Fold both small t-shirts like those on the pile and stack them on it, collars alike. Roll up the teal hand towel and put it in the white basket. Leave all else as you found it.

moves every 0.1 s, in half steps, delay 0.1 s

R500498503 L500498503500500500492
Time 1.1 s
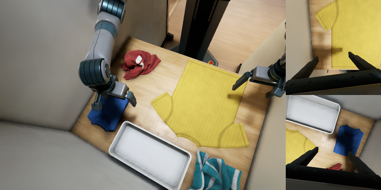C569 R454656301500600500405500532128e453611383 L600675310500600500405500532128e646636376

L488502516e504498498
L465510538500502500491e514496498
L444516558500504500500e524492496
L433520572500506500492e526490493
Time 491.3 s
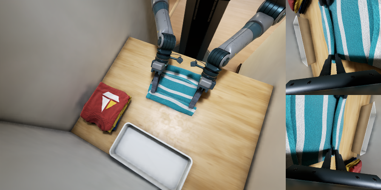C569 R489696325471572437467431436018e501644452 L537696301464572441533569564016e627644395

R507476513512500494500 L507476513513500493504
R507476511517500491500 L506476512517500491500
R505478507523500487505 L504478508521500489503
R501484498530500485500 L498484503528500487500
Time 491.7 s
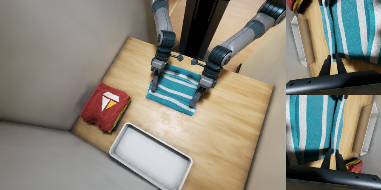C569 R490693327474577442464437431023e501644451 L538693303467577446535563569023e627644393

R499488492534500483503 L492488497534500483503e448494437
R498490480538498481500 L487492490538500481500e432490421
R497492475539498480500 L483492486542500479500e421484413
R497494472541498476500 L480492484543502478500e416478403
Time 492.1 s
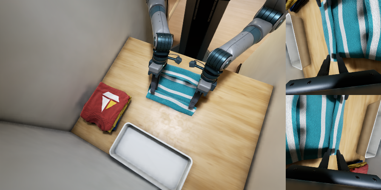C569 R490691325481588456460453422026e498645440 L537691302474588460540548578026e621644385

R495492471543500478504 L478492483543502478504
R495492471542500479500 L480492484540500478500
R497492472538500481500 L480492484536500480500
R497494478530500485500 L484492488530500485500
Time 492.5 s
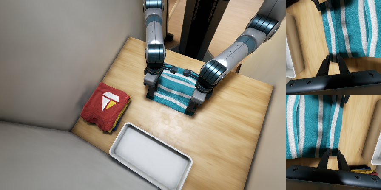C569 R489691320492597477456476414030e495643421 L534691299484597481544524586030e608640370

R497494485523500487500 L487494490521500489500
L494494495513500493500
hold
hold
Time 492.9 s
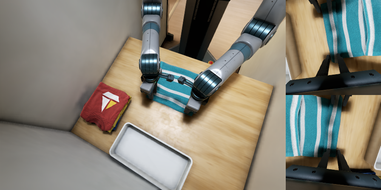C569 R489690317498599488455489412030e493640409 L532690297490599492545511588030e600636361

hold
hold
R501498498
hold
hold
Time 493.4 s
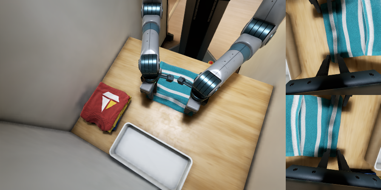C569 R489690317499599489455490411030e493640408 L532690297491599493546511588030e599635360

L502500501
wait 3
L502498501
hold
hold
R498502499507500498500 L500502497507500498500
R497506495515500494500 L496506492515500494500
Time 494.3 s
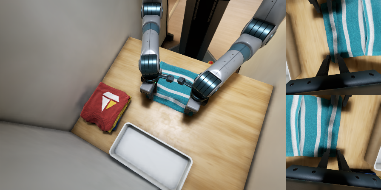C569 R489690317499599489455489412030e493640408 L532690297491599493546511588030e599635360

R493512489525500487500 L491512485525500487500
R491518485535500482500 L488516480535500482500
R490520484536500480500 L488520483536500480500
R491522488534500483500 L491520485534500483500
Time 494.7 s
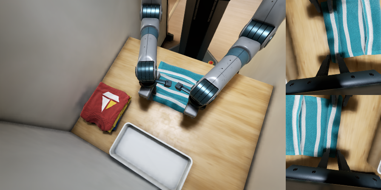C569 R488692316504600499454501411030e492637400 L531692295496600503546499589030e593631354

R497522495524500488500 L495522493524500488500
R500522500516500492500 L500522497516500492500
R503524502509500495500 L500524503509500495500
R502526501505500497500 L502526504505500497500
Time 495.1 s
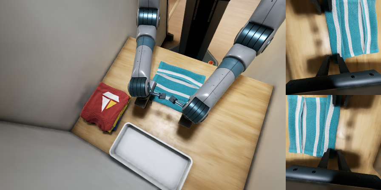C569 R486696314511598514455518412030e489631389 L530696293503598518545482588030e584622344

R502526501504500498500 L502524501504500498500
R502520501504500498495 L502520501504500498495
R502512501 L502512501
R502506504500500500495 L502506504500500500495
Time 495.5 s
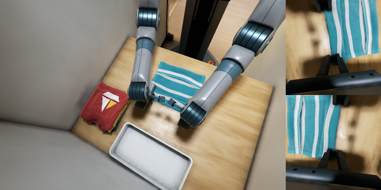C569 R487700314513597518456522413025e489630386 L530700293506597522545478587025e581619342

R502506507 L503506505
R504506508500500500494 L505504507499500502493
R505506509500500500500 L505504509
R505506509500500500495 L505506509500500500495
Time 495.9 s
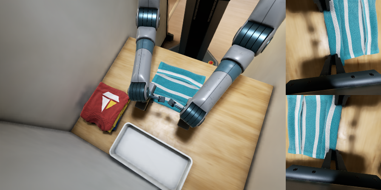C569 R487700314513597518456523413015e489630386 L530700294506597523545477586014e581619341

L505506509
R504506511500500500496 L505506509498500499497
R506506512 L507506511
L507508511
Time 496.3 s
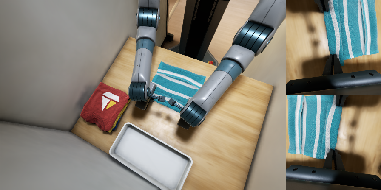C569 R487700315513597518456522413008e489630387 L530700294506597523545477587005e582620342

R505508514 L509508512
R505508514 L509508512
hold
R504508511
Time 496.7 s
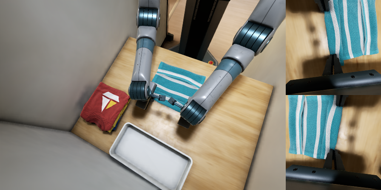C569 R488700315514597518456522413008e489631388 L530700295506597522545478587005e582621343

hold
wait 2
R500506500499500502500 L502506501500500500500
R495506493 L497506490499500502500
R488504480495500503500 L490504477495500503500
